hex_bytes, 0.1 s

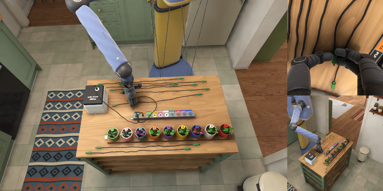R -137 1187 650, 0 100 1, 34 1 -94, 5, tips 0 -17 158, 15 8 160, -15 13 159. Base. Camera 2071, -4 87 50, 100 4 0

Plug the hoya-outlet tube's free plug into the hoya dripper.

7FE8007E9800800800FFF800800800800800800800800800800800800
